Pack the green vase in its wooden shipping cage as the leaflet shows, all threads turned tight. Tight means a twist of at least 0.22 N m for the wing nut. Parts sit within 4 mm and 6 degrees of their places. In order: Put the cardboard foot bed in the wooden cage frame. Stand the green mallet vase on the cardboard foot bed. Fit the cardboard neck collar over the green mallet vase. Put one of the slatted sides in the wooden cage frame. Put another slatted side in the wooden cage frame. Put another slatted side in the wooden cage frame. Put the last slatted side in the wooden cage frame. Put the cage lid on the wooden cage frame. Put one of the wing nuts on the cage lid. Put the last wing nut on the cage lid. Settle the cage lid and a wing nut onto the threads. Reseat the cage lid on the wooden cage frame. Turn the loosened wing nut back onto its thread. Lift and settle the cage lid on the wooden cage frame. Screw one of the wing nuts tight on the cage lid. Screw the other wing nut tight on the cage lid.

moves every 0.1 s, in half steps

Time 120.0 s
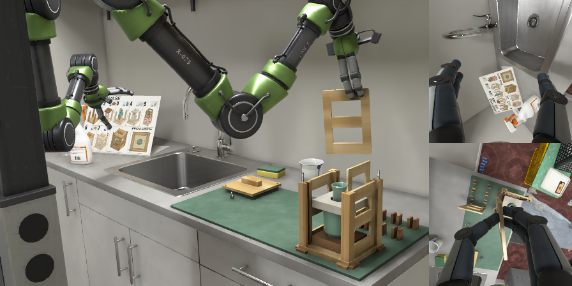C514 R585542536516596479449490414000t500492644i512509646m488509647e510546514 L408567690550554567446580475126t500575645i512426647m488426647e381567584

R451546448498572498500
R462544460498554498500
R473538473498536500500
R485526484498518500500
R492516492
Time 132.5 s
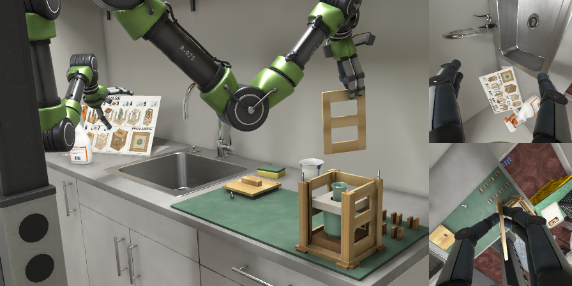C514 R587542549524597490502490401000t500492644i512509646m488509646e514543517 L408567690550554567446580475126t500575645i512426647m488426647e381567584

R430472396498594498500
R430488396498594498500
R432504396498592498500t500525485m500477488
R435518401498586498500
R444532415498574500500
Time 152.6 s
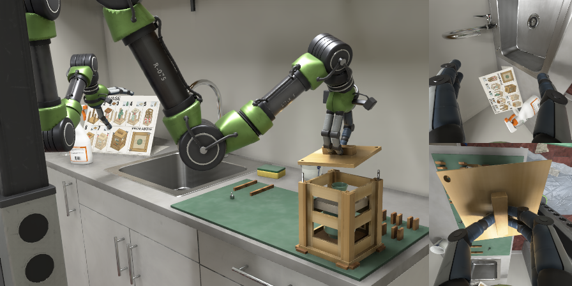C514 R573573525492600503431497427016t500484644i512517646m488517646e491560501 L408567690550554567446580475126t500575645i512426647m488426647e381567584

R503534486505516513500
R499522494503508507500
hold
R496502499500500500500
R498498500
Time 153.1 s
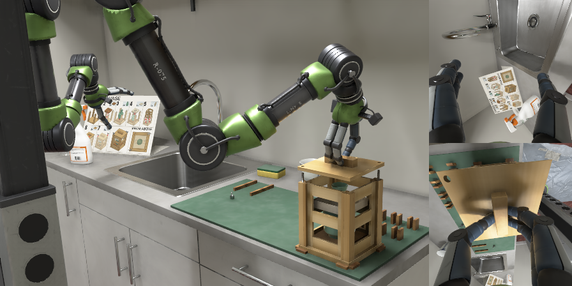C514 R573578524486599506426494433016t500484644i512517646m488517646e491560500 L408567690550554567446580475126t500575645i512426647m488426647e381567584

hold
hold
hold
Rt500523490i500477489m500477489
R496496501
hold
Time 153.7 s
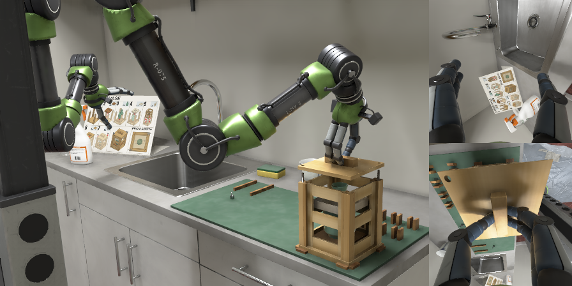C514 R573578524486599506426494433016t500484645i512516645m488516645e491560500 L408567690550554567446580475126t500575645i512426647m488426647e381567584

hold
hold
hold
R498500498502500498500
R498502498
R498506498505502497500
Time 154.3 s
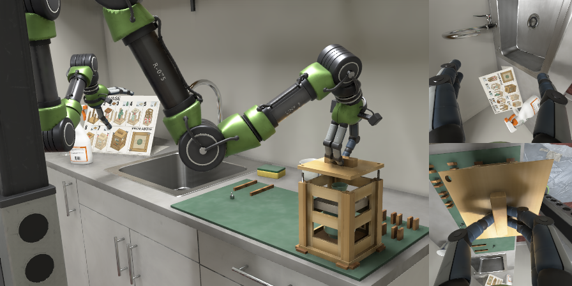C514 R573578524487599507426495433016t500483645i512516645m488516645e491560500 L408567690550554567446580475126t500575645i512426647m488426647e381567584

R498506500
R496508499
R496508499502500498500
R496510499
R498510500
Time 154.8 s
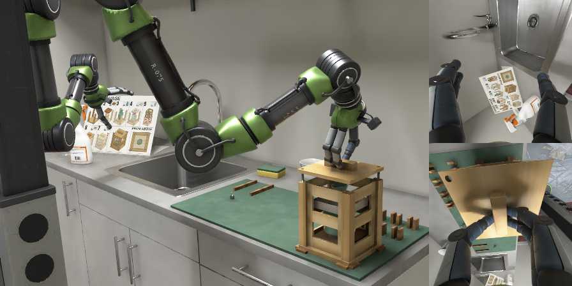C514 R573581524488599509426497433016t500483645i512516645m488516645e489561500 L408567690550554567446580475126t500575645i512426647m488426647e381567584

hold
R498504498
hold
hold
Rt500525488i500479491m500478490
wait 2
R498500500
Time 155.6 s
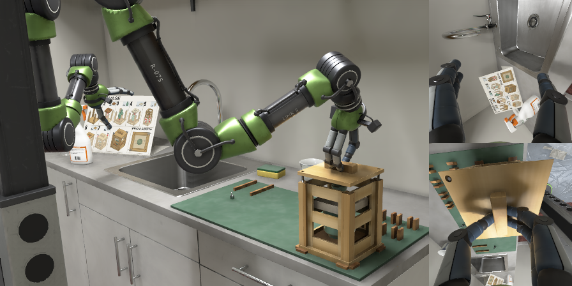C514 R573582524488599509426497433016t500483645i512516645m488516645e488561499 L408567690550554567446580475126t500575645i512426647m488426647e381567584

R498504500
R498510500
R496516499
R496518499
R498516500
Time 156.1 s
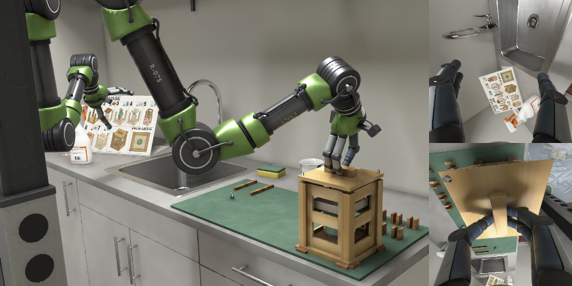C514 R573585524488599509426497433016t500483645i512516645m488516645e487561499 L408567690550554567446580475126t500575645i512426647m488426647e381567584

R498512500
R498508500
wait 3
Rt500513495i500489496m500489496
Rt500501500i500499500m500499500
Rt500499500i500501500m500501500
Rt500497500i500503500m500502500
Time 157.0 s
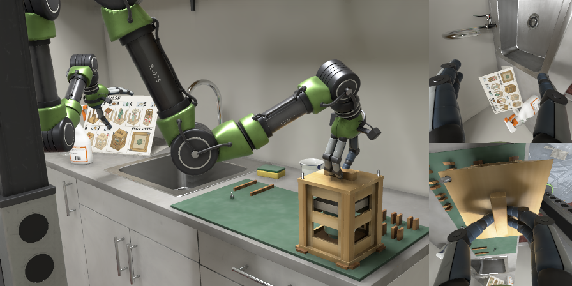C514 R573586524488599509426497433020t500481645i512518646m488518646e487561499 L408567690550554567446580475126t500575645i512426647m488426647e381567584

Rt500497500i500503500m500503500
Rt500491500i500508500m500509500
R498498498t500489500i500508500m500509500
Rt500489501i500508501m500507501
Rt500491501i500504501
hold
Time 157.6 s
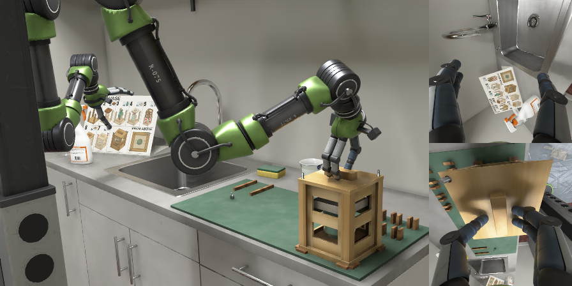C514 R573586524488599509426497433041t500469645i512527646m488527646e487561499 L408567690550554567446580475126t500575645i512426647m488426647e381567584

Rt500496500
Rt500499500i500499500m500499500
Rt500506499i500496499m500496499
Rt500513497i500492498m500492498
Rt500518495i500488497m500488497
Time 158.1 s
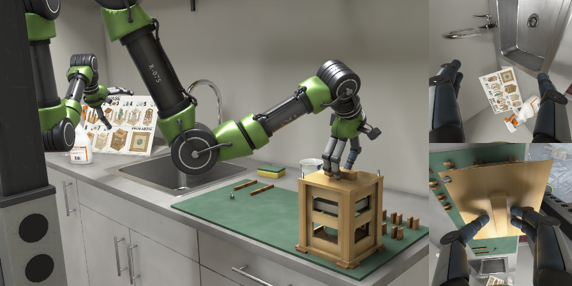C514 R573586524488599509426497433031t500475644i512523645m488523645e487561499 L408567690550554567446580475126t500575645i512426647m488426647e381567584

Rt500499501i500503501m500503501
R497494497
R497488497
R498474498
R498460500i500502500m500502500
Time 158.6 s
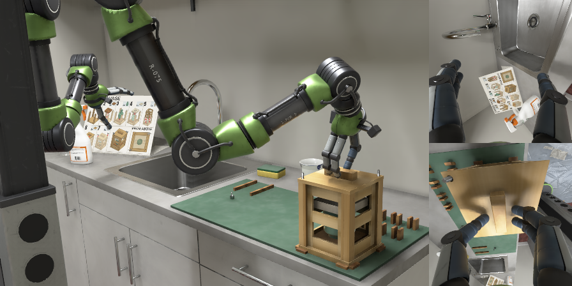C514 R573584524488599509426497433039t500471646i512527647m488527647e487561499 L408567690550554567446580475126t500575645i512426647m488426647e381567584

R498452500
R498452500
R498464500
hold
hold
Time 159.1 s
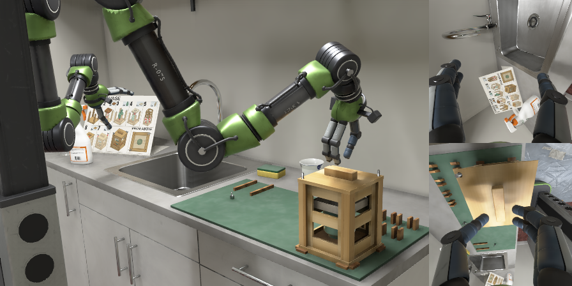C514 R573576524488599509426497433040t500471646i512528647m488528647e490560500 L408567690550554567446580475126t500575645i512426647m488426647e381567584

hold
R498498498
hold
Rt500497501i500502501m500502501
Rt500486503i500513503m500513503
Rt500472503i500530503m500530503
Rt500464500i500535500m500535500
Rt500468497i500533497m500533497
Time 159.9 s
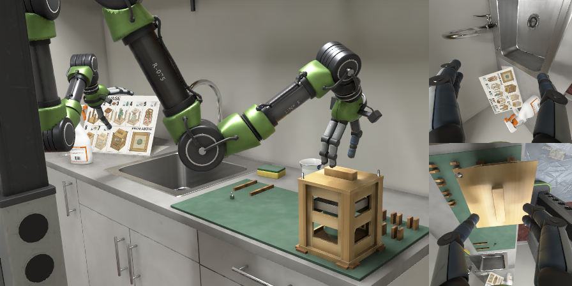C514 R573576524488599509426497433090t500446649i512553650m488553650e490560500 L408567690550554567446580475126t500575645i512426647m488426647e381567584

Rt500479496i500521496m500521496
hold
hold
Rt500498500
R493498505498496498500
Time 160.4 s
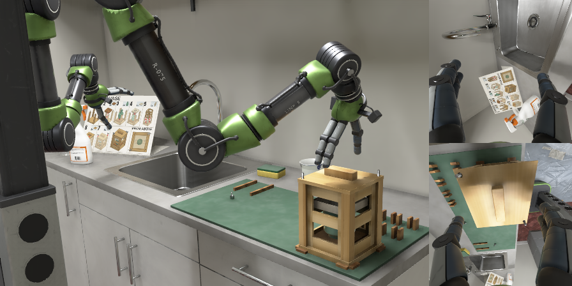C514 R573576524488599509426497433126t500425645i512573647m488573647e490560500 L408567690550554567446580475126t500575645i512426647m488426647e381567584

R486500515497488495500
R474502533494472492500t500509500i500491500m500491500
R457506554491454488500t500512500i500488500m500488500
R442508575488438483500t500511500i500488500m500488500
R430510591486426480500t500510499i500489499m500489499
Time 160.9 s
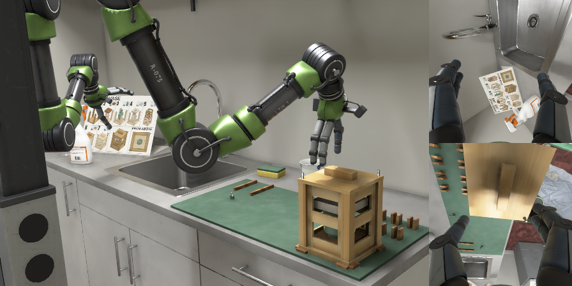C514 R566577534495600500448498415108t500436646i512561647m488561647e486561502 L408567690550554567446580475126t500575645i512426647m488426647e381567584

R424514597485418478500t500511500i500489500m500489500
R422518599486414478500t500511500i500488500m500488500
R422522599488414481500t500511500i500488499m500488499
R422526599489414483500t500511498i500488495m500488495
R424532599489414485500t500511495i500488490m500488490
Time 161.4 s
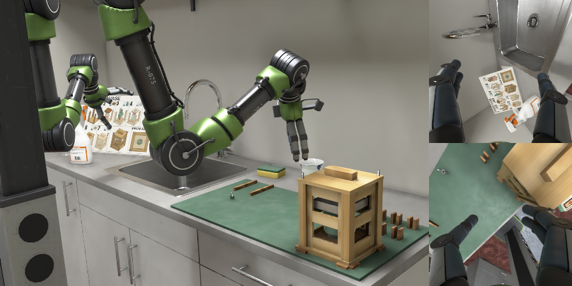C514 R550582555513599492508491401072t500453645i512542644m488542644e476564507 L408567690550554567446580475126t500575645i512426647m488426647e381567584

R422538599491412488500t500512488i500487485m500487485
R421544601492412490500t500513486i500489489m500488489
R421548601493410494500t500511488i500489493m500489493
R423556603494412499500t500511494i500490498m500490498
R423560603496412501500t500510498i500489499m500494499
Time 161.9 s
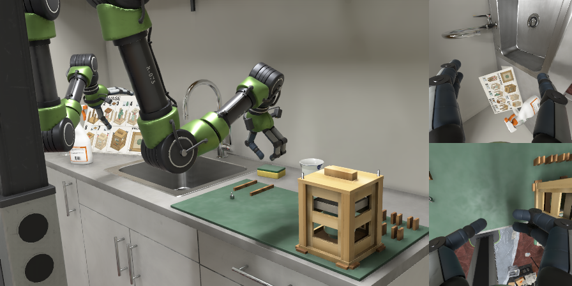C514 R534592578523597498566483427037t500471630i512525631m488525631e472564511 L408567690550554567446580475126t500575645i512426647m488426647e381567584

R423566601495414505500t500511500i500495500m500495500
R423572601496414509500t500505500i500495500m500495500
R426576600492416517500t500501500i500499500m500499500
R426578600491420522500t500504498i500495499m500496499
R434580590488430526500t500502500i500499500m500498500
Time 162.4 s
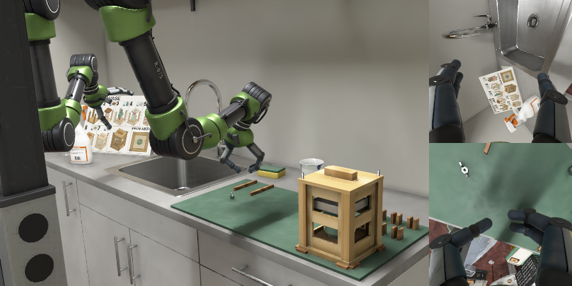C514 R518609600513599504597488481023t500480629i512518630m488520630e476561524 L408567690550554567446580475126t500575645i512426647m488426647e381567584

R446580576490442524500t500504498i500497499m500497499
R461572555491460521500t500500501i500501500m500499500
R474558531495474513500
R485538513t500499501
hold
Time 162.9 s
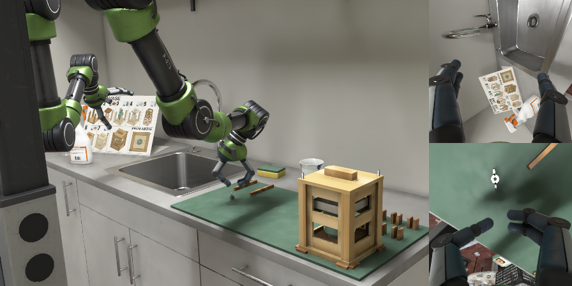C514 R511622610500600500600500506021t500480630i512518630m488518630e482552539 L408567691550554567446580475126t500575645i512426647m488426647e381567584

hold
hold
R501500496500500502500
R500500498
hold
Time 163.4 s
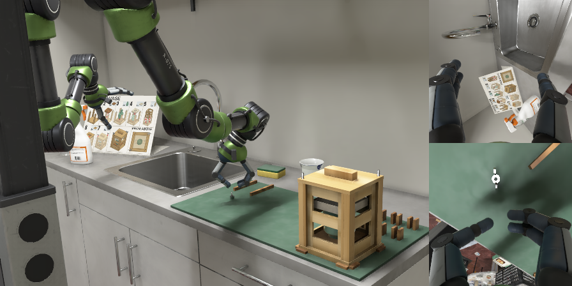C514 R511623610500600500600500506021t500480630i512519630m488518630e482552539 L408567691550554567446580475126t500575645i512426647m488426647e381567584

hold
B502504500
B508514500
B516526500
B520532500
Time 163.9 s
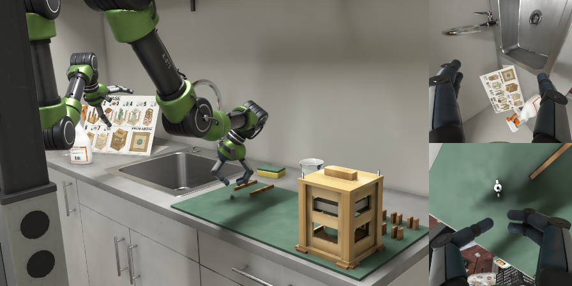C514 R510622616499600501600501506021t500480630i512519630m488518630e481552545 L407566696550554568446580476126t500575645i512426647m488426647e380567590

B517528501
B509516501
hold
hold
hold
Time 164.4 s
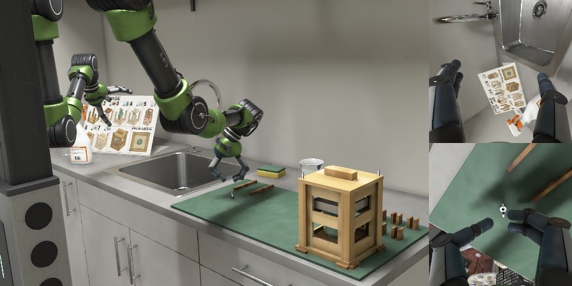C514 R508622624500600500600500506021t500480630i512519630m488518630e479553553 L404567705550554568446580475126t500575645i512426647m488426647e378567597

hold
hold
hold
hold
hold
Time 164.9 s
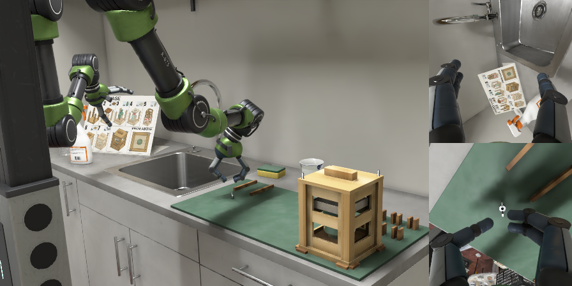C514 R508623625500600499600500506021t500480630i512519630m488518630e480552554 L405568706550555567446580475126t500575645i512426647m488426647e378567598

hold
hold
hold
hold
R500512502
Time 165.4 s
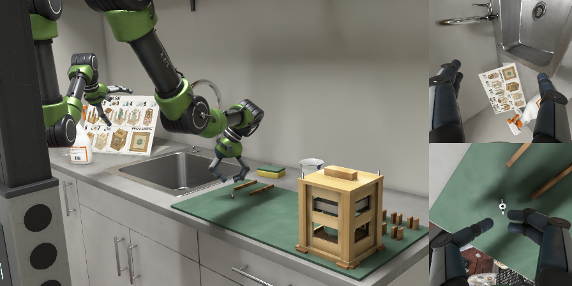C514 R508623624500600500600500506021t500480630i512519630m488518630e479552554 L405567704550554568446580475126t500575645i512426647m488426647e378567598

R500528500500502500500
R501550496500504500500
R503564495502506498500
R503564495
R501554496
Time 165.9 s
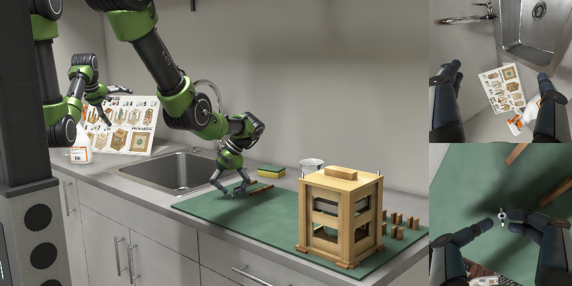C514 R508634624500600500600500503021t500480630i512519630m488518630e481550556 L404567705550554567446580475126t500575645i512426647m488426647e378567598

R500536498500500500500
R498520498
hold
hold
hold
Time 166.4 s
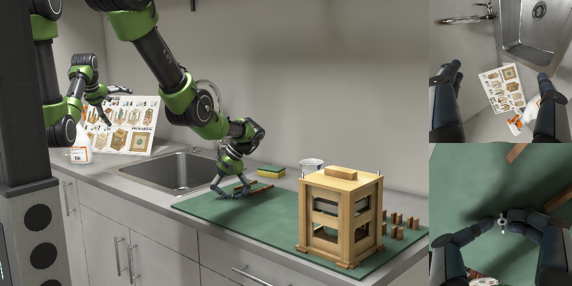C514 R508638624500600500600500504020t500481629i512519630m488518630e482548558 L404567705550554567446580475126t500575645i512426647m488426647e378567598

Rt500503501i500496501m500496501
R500500498t500504501
Ri500495500m500495500
R501500496t500505501i500495500m500495500
Rt500505500i500495500m500495500
Rt500505500i500495500m500495500
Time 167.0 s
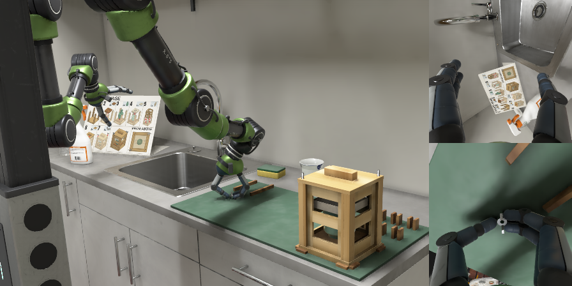C514 R508637624500600500600500504009t500486630i512512631m488512631e482548558 L404567705550554567446580475126t500575645i512426647m488426647e378567598

Rt500503500i500495500m500495500
Rt500501499i500499499m500499499
Rt500503498i500498498m500498498
hold
Rt500504498i500497498m500497498
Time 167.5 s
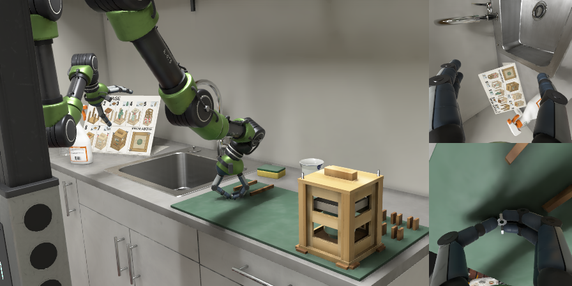C514 R508637624500600500600500504006t500488629i512511631m488510631e482549558 L404567705550554567446580475126t500575645i512426647m488426647e378567598

hold
R499498496
R499494496
R501486496502502498500
R502476492
R507460479510508494500
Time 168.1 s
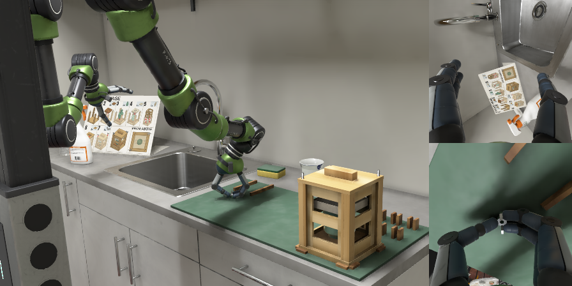C514 R509636624500600501600500503006t500488629i512511631m488510630e481550556 L405567705550554567446580475126t500575645i512426647m488426647e378567598

R513442462515516487500
R519426437525526481500
R525412419528532478500
R530402404527538480500
R534396399525544481500
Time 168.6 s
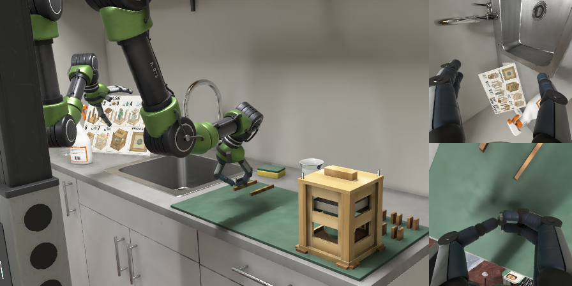C514 R513620612514598515598488484006t500488629i512511631m488510630e469563533 L404567705550554567446580475126t500575645i512426647m488426647e378567598

R537396394522548486500
R539400392517550489500
R542402389512554494500
R543406385509556498500
R546414381508560502500 L498498498
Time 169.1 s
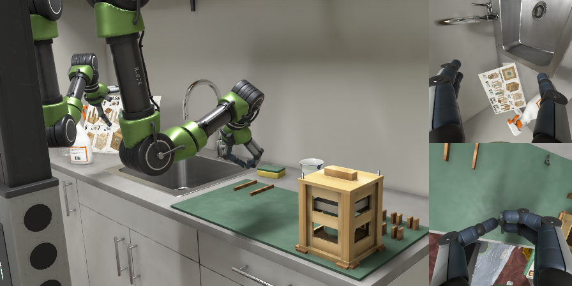C514 R522599589527594519584486448006t500488629i512511631m488510630e458567516 L405567705550554567446580475126t500575645i512426647m488426647e378567598

R547422377507562504500
R550432372505566507500
R553440369504568511500
R556452365502570517500
R556464363501572521500
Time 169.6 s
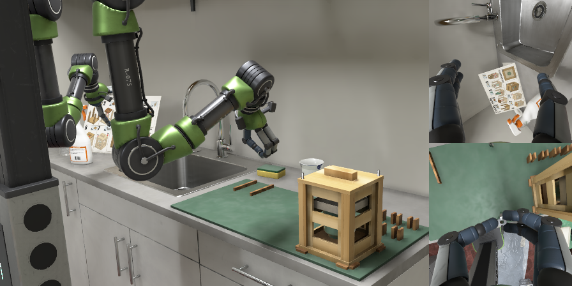C514 R532585562528595510552494415006t500488629i512511631m488510630e454567512 L404567705550554567446580475126t500575645i512426647m488426647e378567598

R559476360502574527500
R559488358501576531500
R557496361503572533500
R552502372503564531500
R542504399502550527500
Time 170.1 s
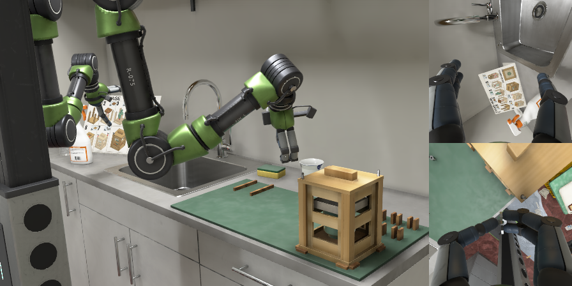C514 R544582533509600502502502400006t500488629i512511631m488510630e463566511 L405567705550554567446580475126t500575645i512426647m488426647e378567598

R529504427501536521500
R516502457499522512500
hold
hold
hold
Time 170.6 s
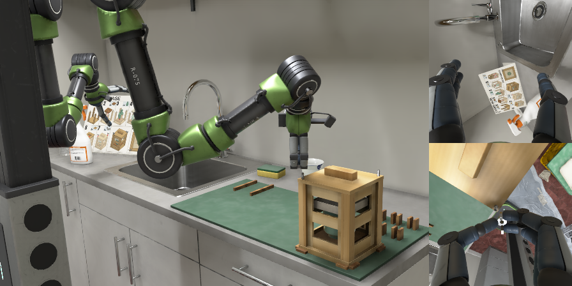C514 R548583523500600502485502401006t500488629i512511631m488510630e468566510 L405567704550554567446580475126t500575645i512426647m488426647e378567598

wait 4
R498500500
hold
R498500500
hold
hold
R500500500
R504502501500502500500
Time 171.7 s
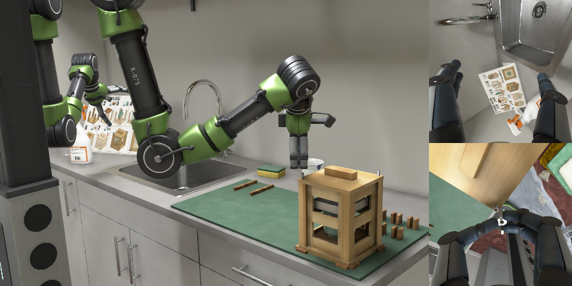C514 R548583524500600502485502401006t500488629i512511631m488510630e468566510 L405567705550554567446580475126t500575645i512426647m488426647e378567598

R507506504
R511508507498502500500
R510508509498502500500
R510508509
R507506506500502500500
